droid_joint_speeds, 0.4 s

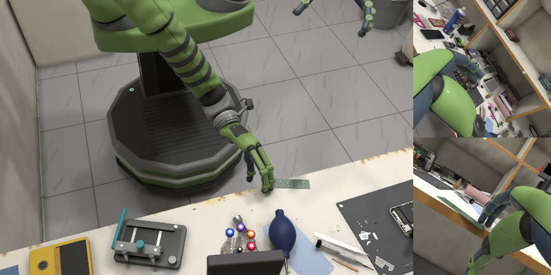R joints -16 65 5 106 16 -69 -28, 726 46 -19, 64 10 -76, 75 11 65, 82, tips 15 -8 144, 23 89 144, 6 90 144. L joints -13 -1 -4 140 34 -38 43, 602 215 328, 80 -52 -29, -51 -85 14, 118, tips 15 27 141, 23 -110 144, 6 -110 144. Torso joints 372. Camera 1195 -228 800, -60 18 -78, 29 96 0

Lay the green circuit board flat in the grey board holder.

[-0.01, -0.02, 0.00, 0.03, 0.01, -0.01, 0.00, 0.31, 0.000, 0.000, 0.000, 0.000, 0.000, 0.000, 0.000, 0.000, 0.000, 0.00, 0.00, 0.00, 0.00, 0.00, 0.00, 0.00, 0.00, 0.000, 0.000, 0.000, 0.000, 0.000, 0.000, 0.000, 0.000, 0.000, 0.000]
